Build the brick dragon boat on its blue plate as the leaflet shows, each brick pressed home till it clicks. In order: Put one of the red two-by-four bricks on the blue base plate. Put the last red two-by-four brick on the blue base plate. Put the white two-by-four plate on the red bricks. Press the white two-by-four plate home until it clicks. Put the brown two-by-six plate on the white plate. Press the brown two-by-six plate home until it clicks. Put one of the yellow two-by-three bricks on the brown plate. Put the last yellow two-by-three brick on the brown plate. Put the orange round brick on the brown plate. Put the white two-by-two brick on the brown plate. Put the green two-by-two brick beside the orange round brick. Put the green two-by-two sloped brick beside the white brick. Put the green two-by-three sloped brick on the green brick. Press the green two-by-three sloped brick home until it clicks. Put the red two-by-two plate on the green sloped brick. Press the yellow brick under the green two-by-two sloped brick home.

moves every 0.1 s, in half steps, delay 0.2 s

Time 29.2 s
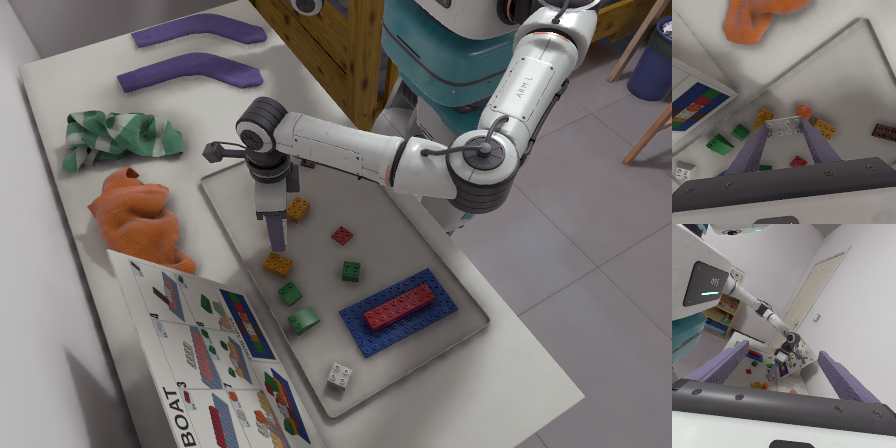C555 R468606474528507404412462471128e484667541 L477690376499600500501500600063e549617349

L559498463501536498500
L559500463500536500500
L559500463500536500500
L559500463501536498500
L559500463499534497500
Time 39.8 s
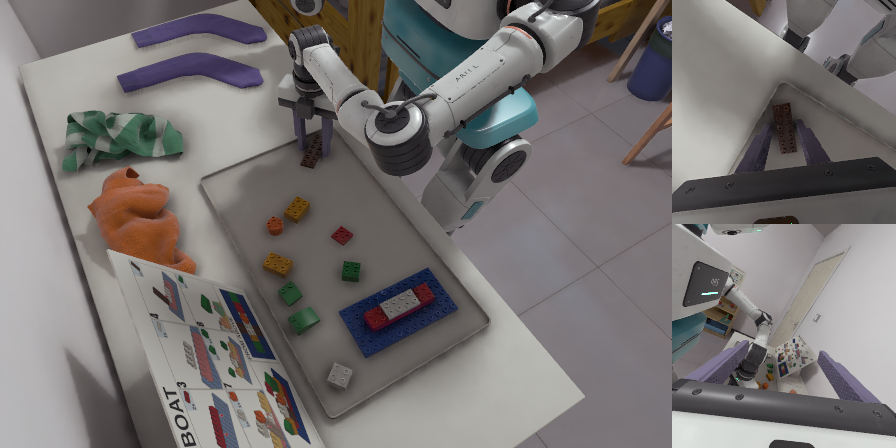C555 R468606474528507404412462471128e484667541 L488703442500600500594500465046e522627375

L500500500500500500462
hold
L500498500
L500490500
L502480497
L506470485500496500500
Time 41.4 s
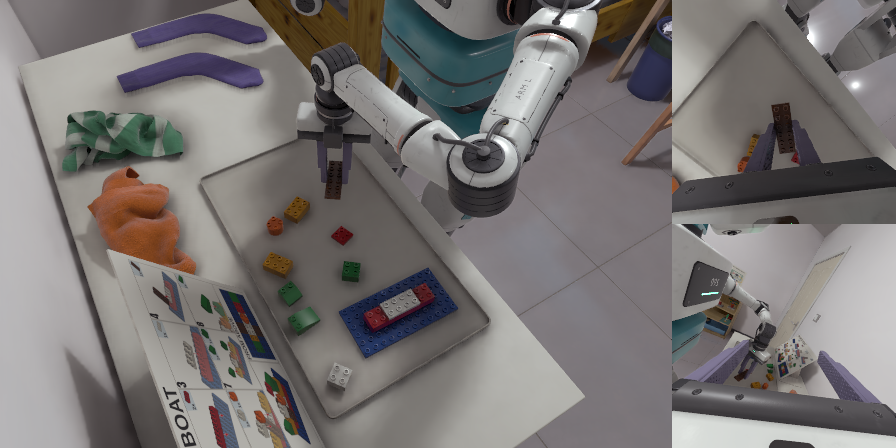C555 R468606474528507404412462471128e484667541 L502690405500600500600500496031e554618347

L536496401498478499500
L536496401498476499500
L536498401498476499500
L535500403500476500500
L535502403500476500500
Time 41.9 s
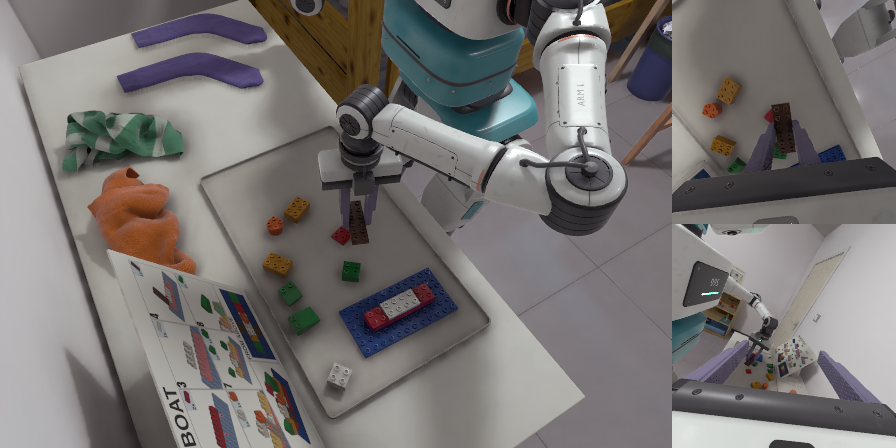C555 R468606474528507404412462471128e484667541 L511689377500600500598500519031e579614340

L535502403498476499500
L533504404498478499500
L530508416500480500500
L524510432500484500500e529488503
L515512457498490499500
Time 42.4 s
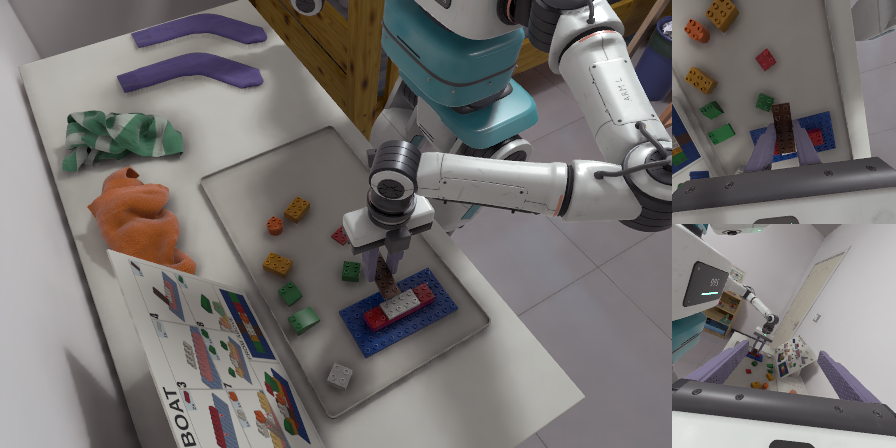C555 R468606474528507404412462471128e484667541 L521689351500600501592500540031e596611340

L508512477498494499500
L502508489
hold
hold
hold
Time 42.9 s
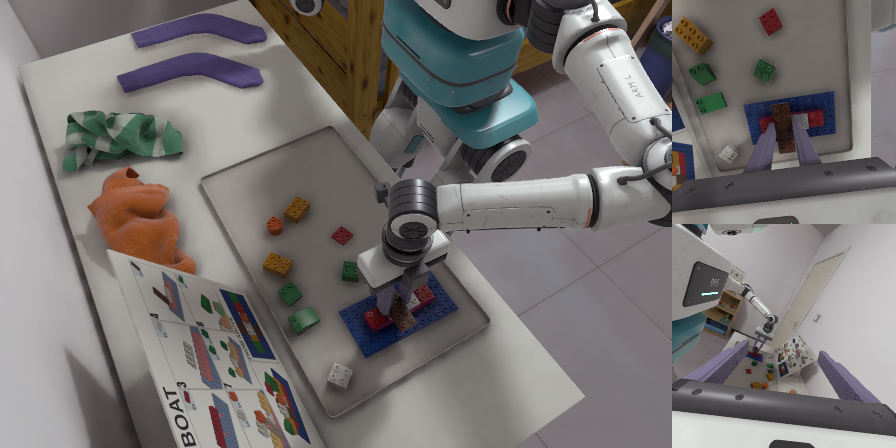C555 R468606474528507404412462471128e484667541 L524692342500600500589499547031e598610341

hold
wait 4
L501506503
L499510504
L501512503
L502510501500498500500
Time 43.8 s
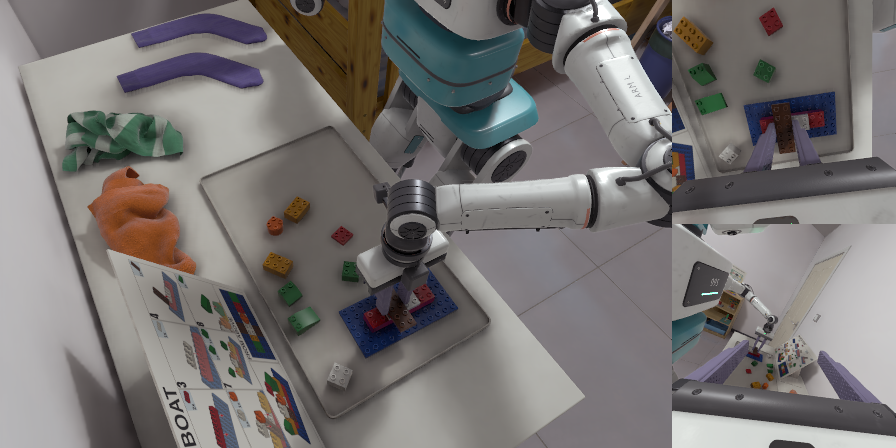C555 R468606474528507404412462471128e484667541 L524693342500600500589500547031e597611341

L500508500
L500506500
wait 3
L500504500500500500510
L500504500500500500507
hold
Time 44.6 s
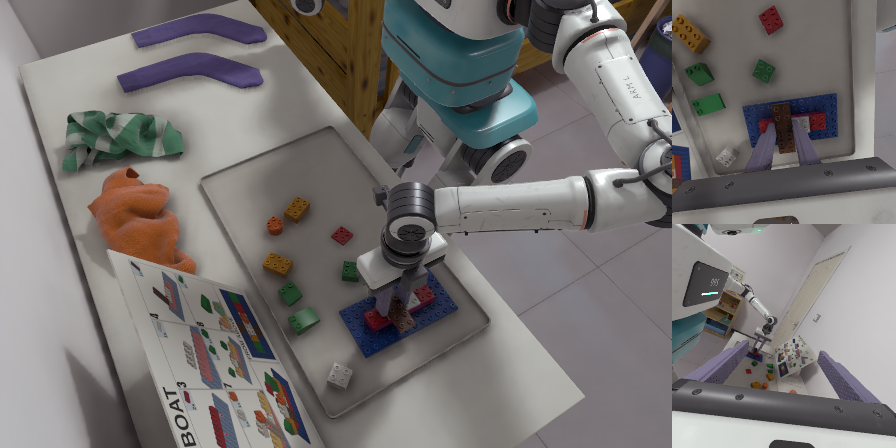C555 R468606474528507404412462471128e484667541 L524694343500600500588500547031e597611341

hold
L500500500
L501494498
L501486498499502502500
L502482497
L502486497
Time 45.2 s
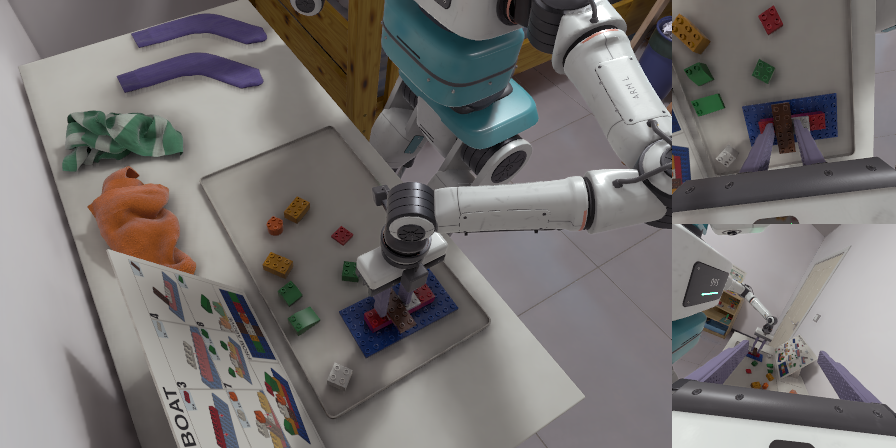C555 R468606474528507404412463471128e484667541 L524694342500600500588500547038e598611341

hold
hold
L499500502500500500470
hold
hold
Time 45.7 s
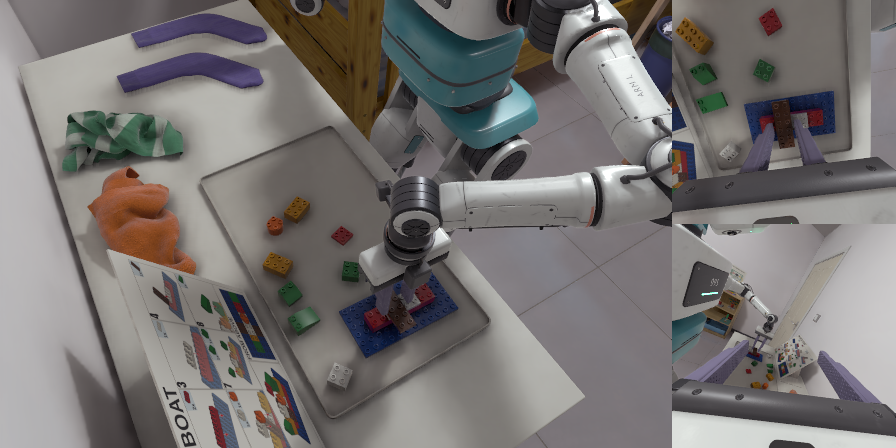C555 R468606474528507404412462471128e484667541 L524691342500600500588500547038e598610341

hold
hold
hold
L500502500
L500506500
L500512500
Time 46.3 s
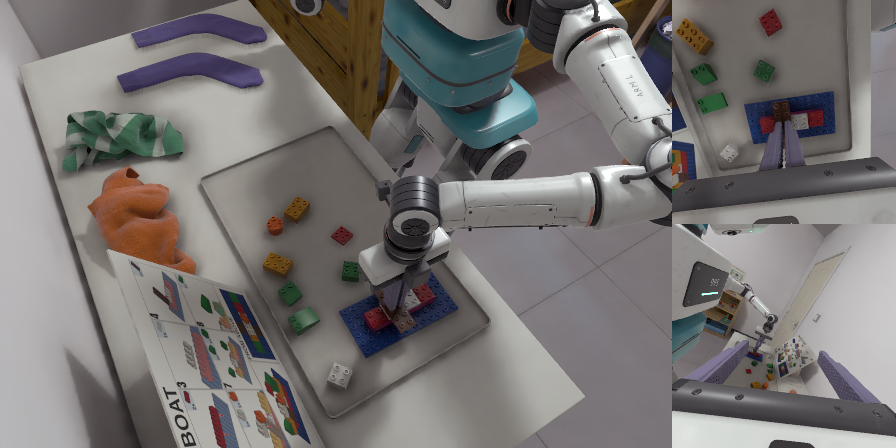C555 R468606474528507404412462471128e484667541 L524691342500600500589500547005e598610341

L500516500
L501520498
L501524498
L501524498
L501526498
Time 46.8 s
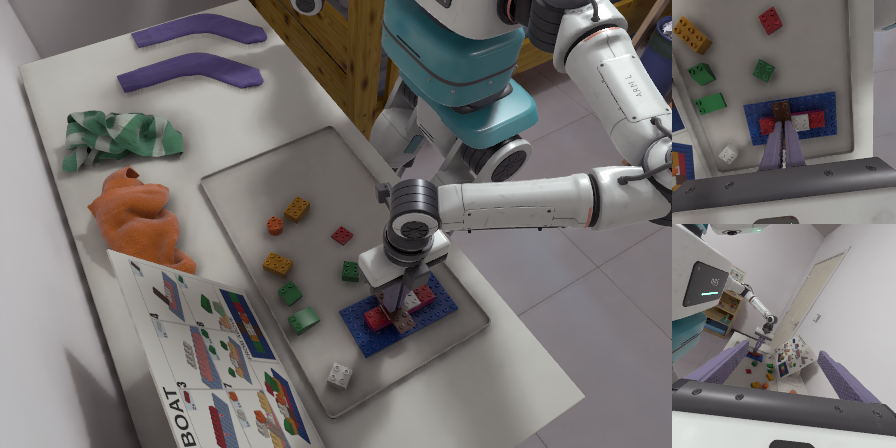C555 R468606475528507404412462472128e484667541 L524693342500600499589501547006e598611341

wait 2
L500518500
L500510500
L500500500
L499490502
L487478505502496504500
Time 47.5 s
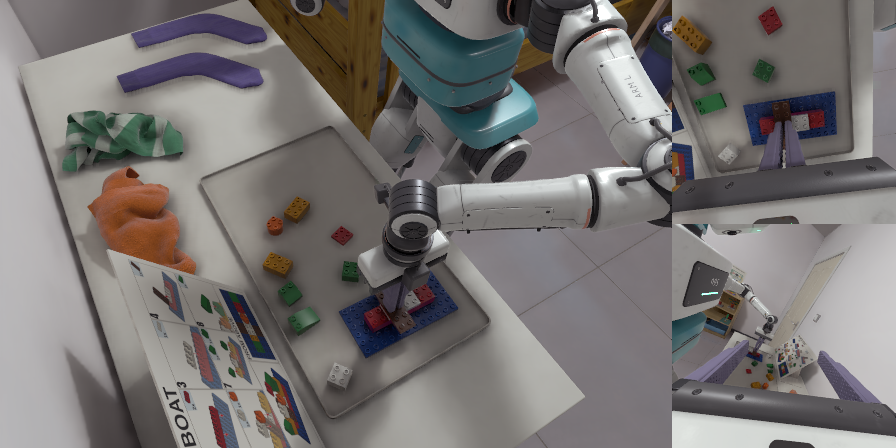C555 R468606474528507404412463471128e484667541 L524693342500600500589500546005e598611341

L472474513504490505500
L450482524506482509500
L430488532507474512540
L417492538510470514540
L409496542512468515540
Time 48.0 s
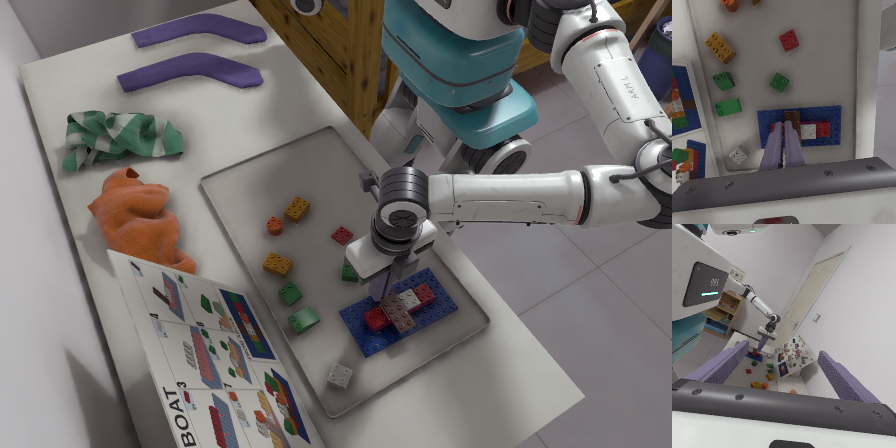C555 R468606474528507404412462471128e484667541 L514688347493600503581503558005e592611340

L409502542512466515540
L410506543513468516540e450512502
L410508543514468515524e449510504
L411512542514470515500
L422518537514474512500
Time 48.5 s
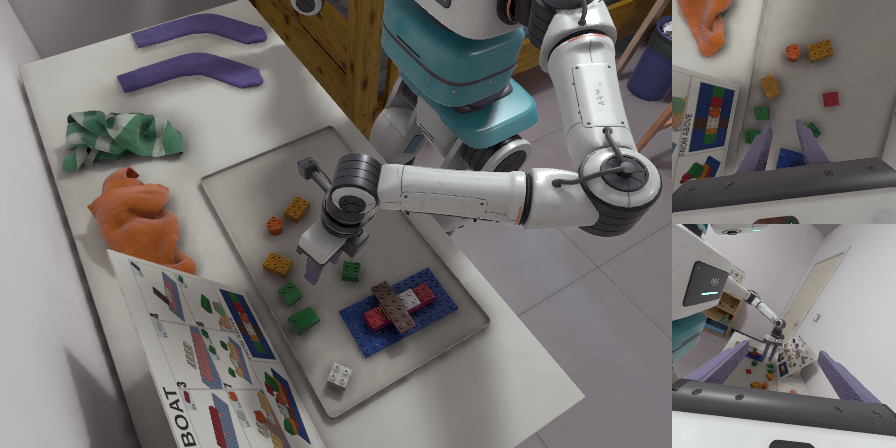C555 R468606474528507404412462472128e484667541 L488688359478597511559504581045e577615340

L437520529512478511500
L459520518509486508500
L480518508504492505500
L493512503
hold
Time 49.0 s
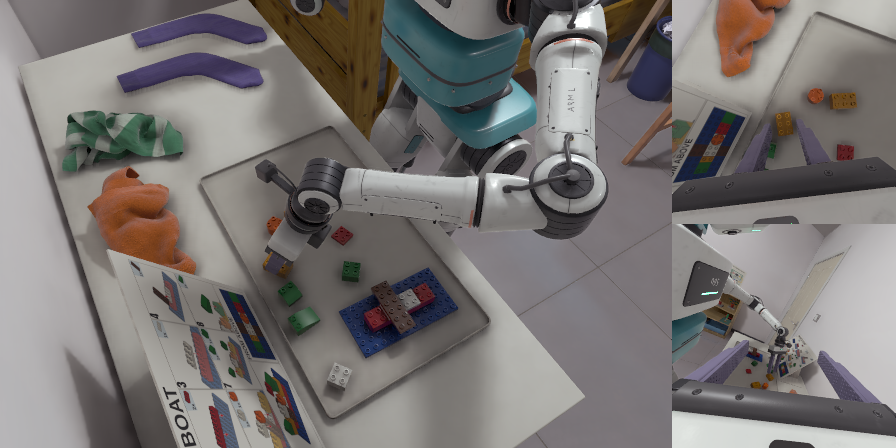C555 R468606474528507404412462471128e484667541 L474693366468593515543500590046e568620342

hold
L500500500
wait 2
L501510498
L503522499500502500500
L503528499
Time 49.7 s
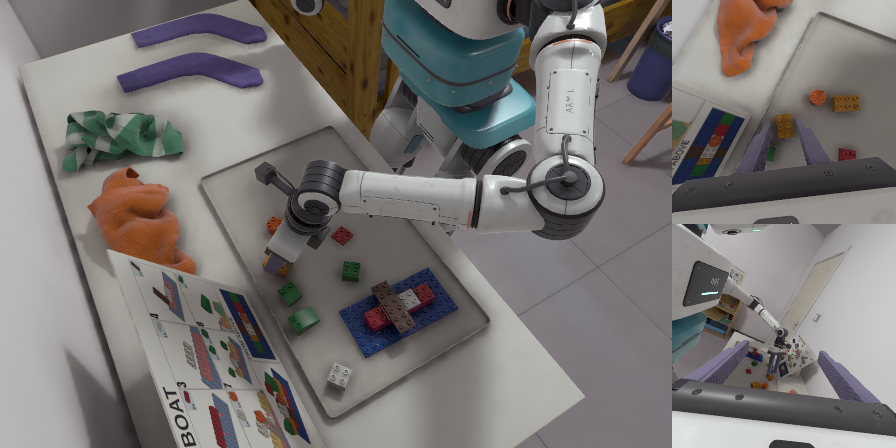C555 R468606474528507404412462471128e484667541 L473695366468593515543500590046e568620343

L500528500
L500520500
L501510498
L501504498
L500502500
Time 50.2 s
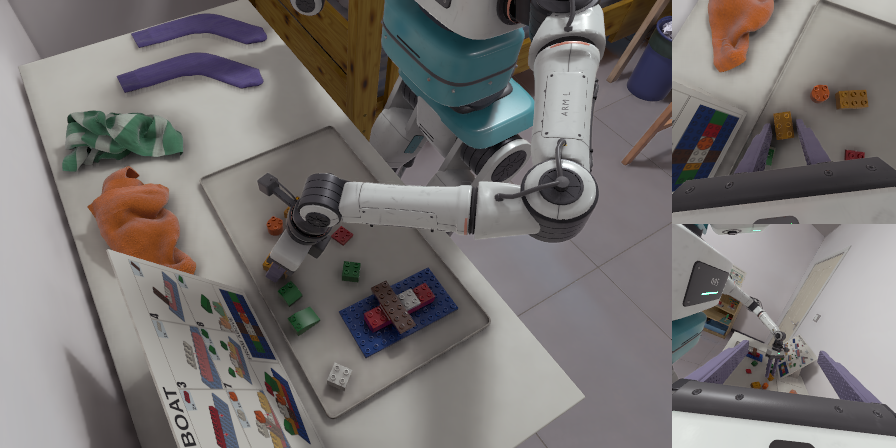C555 R468606474528507404412462471128e484667541 L474701366468593515544500590046e568623343

L500500500500500500460
L500500500500500500460
L500500500500500500460
hold
L502500501500500500467
hold
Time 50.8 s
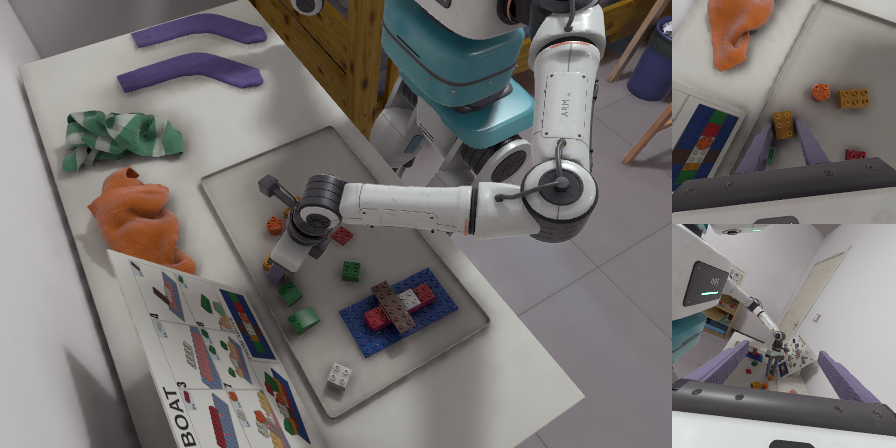C555 R468606474528507404412462471128e484667541 L474701366468593515544500590031e568623343

L500498500
L500492500
L500482500
L509468494501494498500
L519456486499486497500
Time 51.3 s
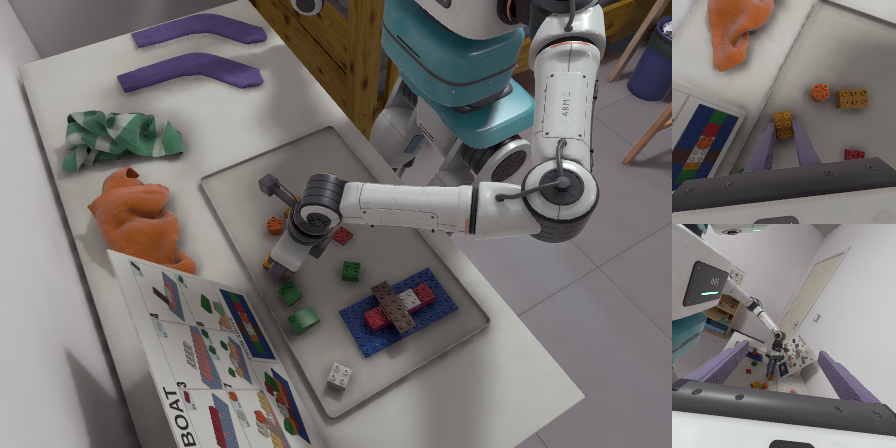C555 R468606474528507404412462471128e484667541 L474700366468593515544500590030e568622343

L532458478499480497500
L545466470501472496500
L551474467501468496500
L552480465499468497500
L554486464499466497500
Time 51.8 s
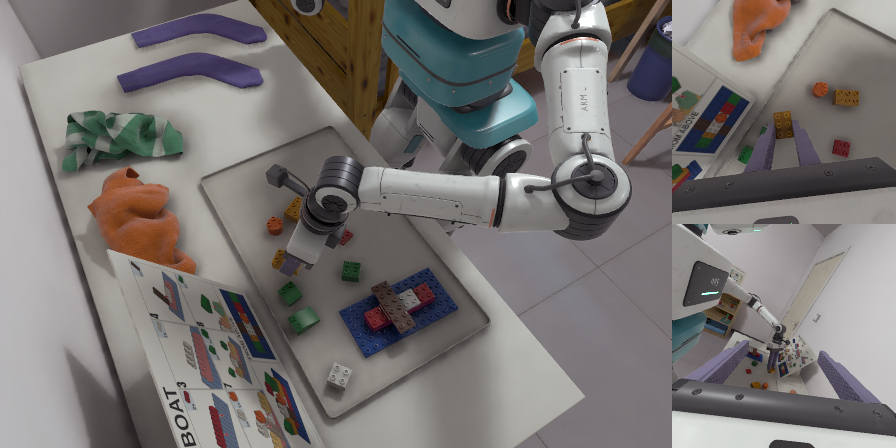C555 R468606474528507404412462471128e484667541 L482689360468594509526499597030e579617340

L554490464499466497500
L554492464498466499500
L552492465500466500500
L554494467500466500500
L554498464499466502500
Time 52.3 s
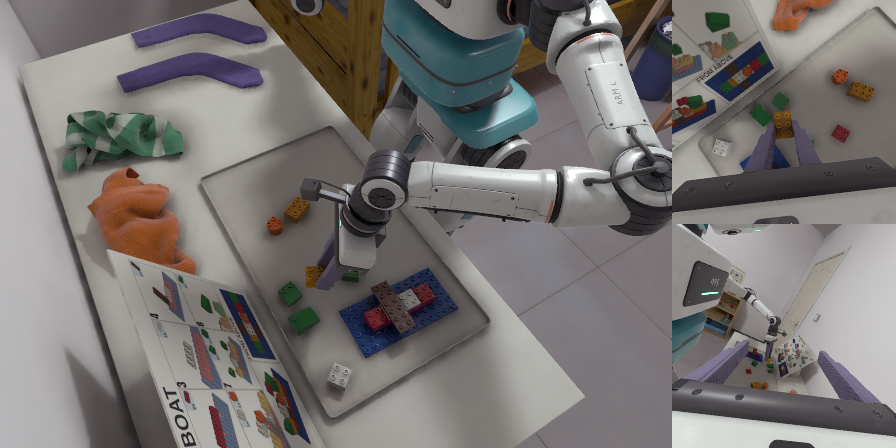C555 R468606474528507404412463471128e484667541 L497686350468595498493500600030e594613340

L552502465499468502500
L551504467499468502500
L543506471499472502500
L535510478499478502500
L523514484499486502500
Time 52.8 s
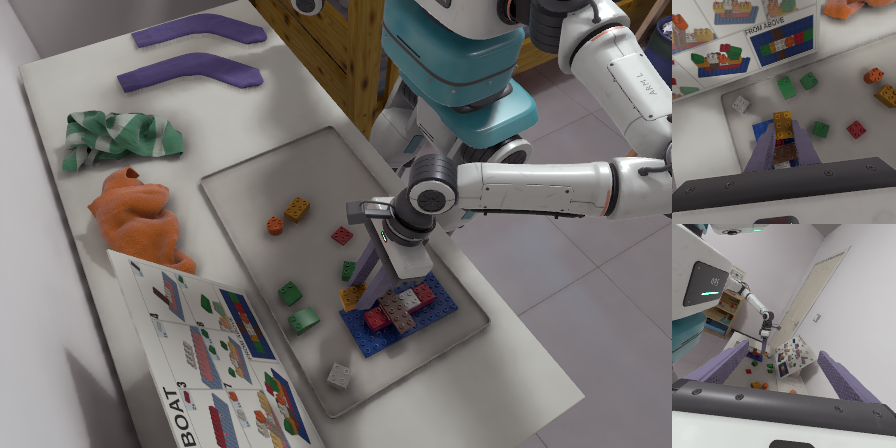C555 R468606474528507404412462471128e484667541 L512686341468594487462500593030e608609343

L513512492499492502500
L505508496
hold
hold
hold
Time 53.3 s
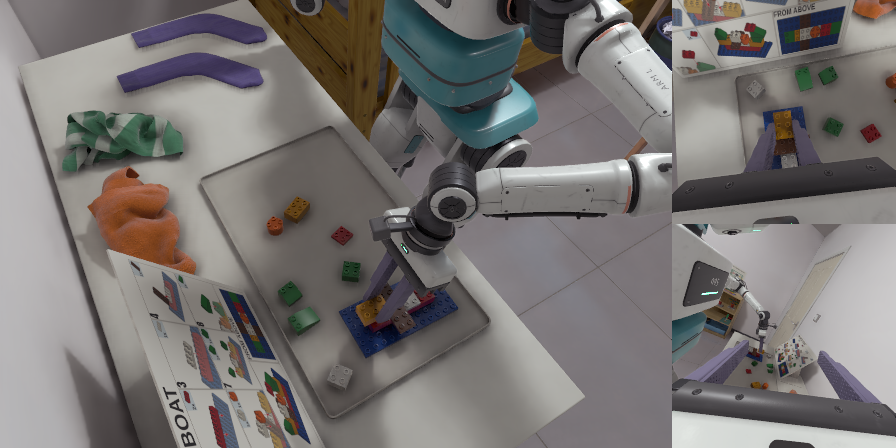C555 R468606474528507404412462471128e484667541 L516689338468593483453500589030e610609344

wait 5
L500512500
L500524500500498500500
L503522499
L502512501
L502508501
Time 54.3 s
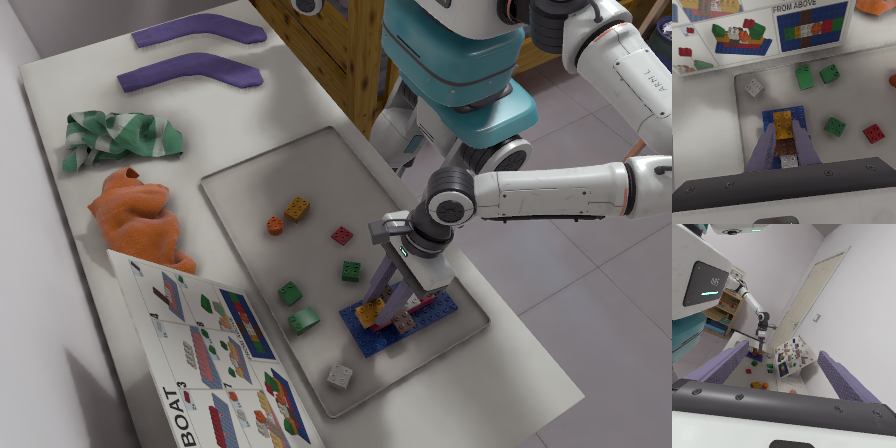C555 R468606474528507404412462471128e484667541 L516692338469593483453500588030e610609344

L500508500
L500508500
L500512500
L500520500
L500528500
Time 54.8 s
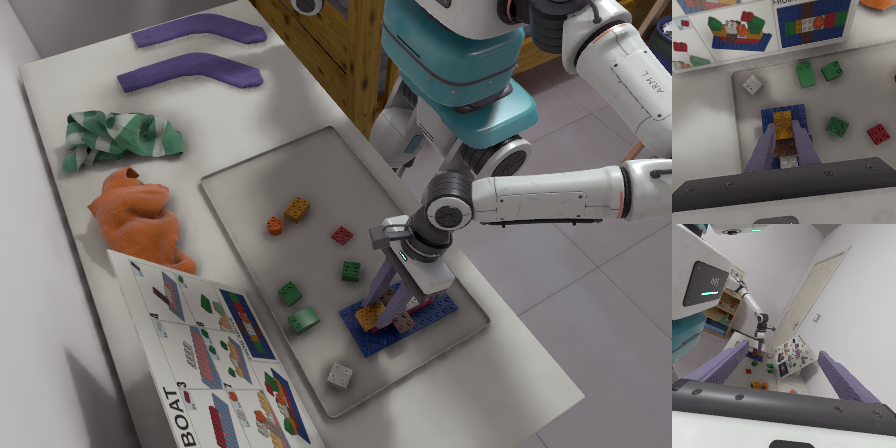C555 R468606474528507404412462471128e484667541 L516694338469593483453500588030e610610344

L500524500
L500526500
hold
hold
L500516500
L500508500
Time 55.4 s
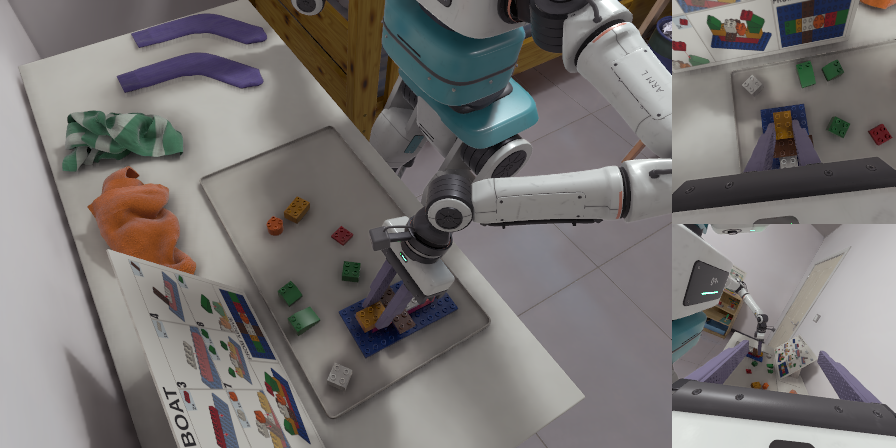C555 R468606475528507404412462472128e485667541 L516695338468593483453500588030e609610344

L500504500
L500500500502500501516
hold
hold
hold
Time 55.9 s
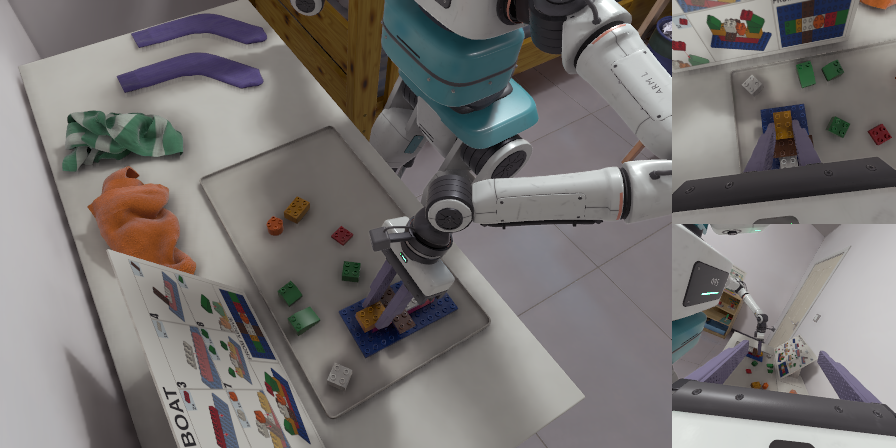C555 R468606474528507404412463471128e484667541 L516695338468593483453500588030e610610344

hold
hold
L500498500
L500492500
L500482500
L497472505
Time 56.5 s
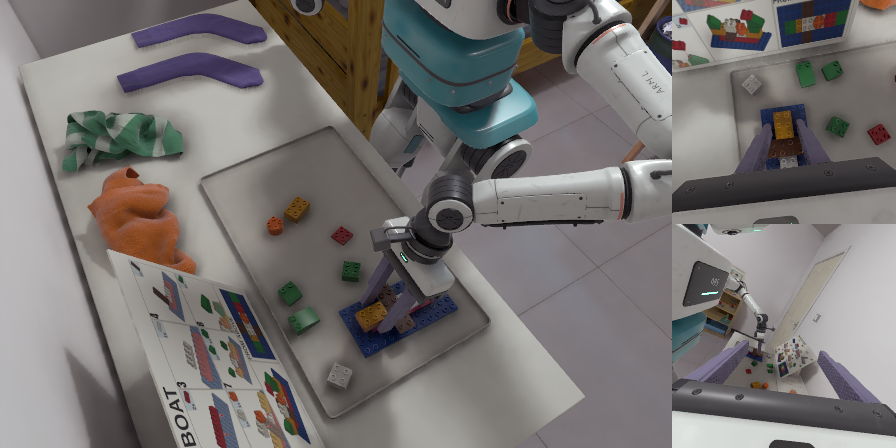C555 R468606474528507404412462471128e484667541 L516694338468593483453500588046e610610344

L491468513501496498500
L479472531501492498500
L468480551501488498500e454508486
L457486567501484498500
L450490577501480498500
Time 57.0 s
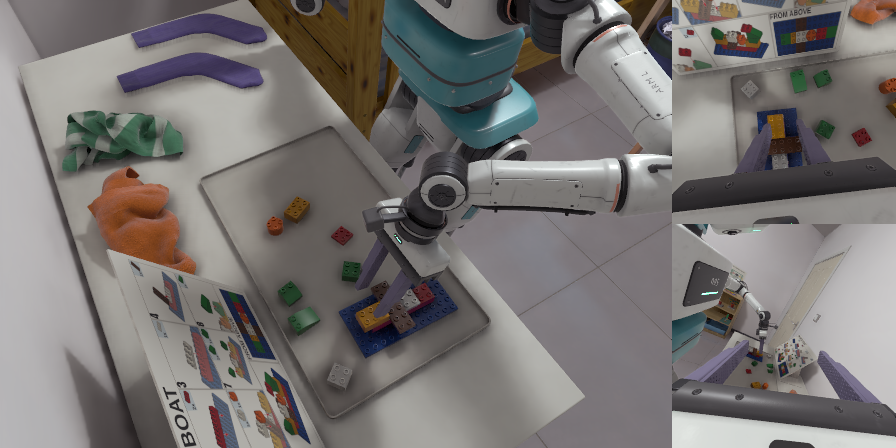C555 R468606474528507404412463471128e484667541 L512687345470594482448499585046e605610342

L449498582501478498500
L448502583501480498500
L447506582501480498500
L448508581501478498500e385526516
L449510582503478499500e388522526
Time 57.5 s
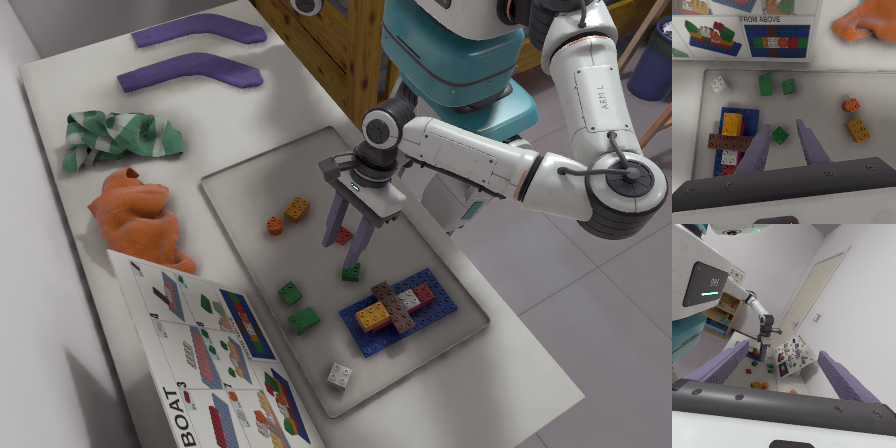C555 R468606474528507404412462471128e484667541 L498686367475594477432500574046e577618341

L448510581502480501500
L451514580500480500500
L453518577500482500500
L461522565500484500500
L468522551500488500500
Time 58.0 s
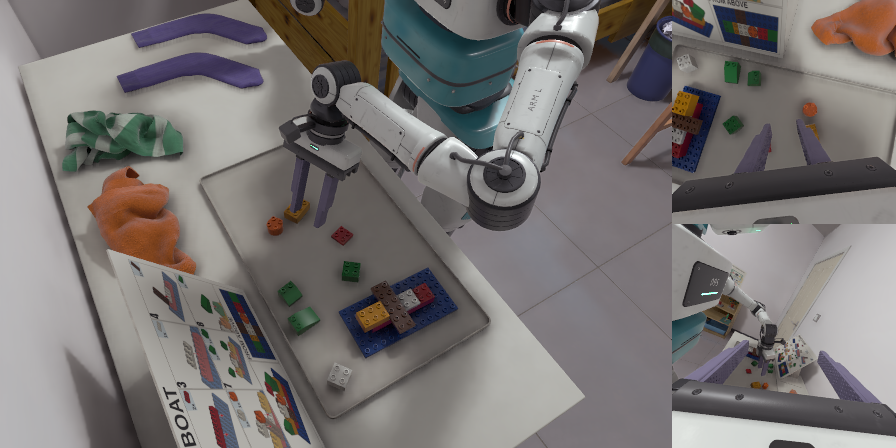C555 R468606474528507404412463471128e484667541 L484690389481595474419500559046e548625352

L479520531500492500500
L490516515
L497508505
L499502502
hold
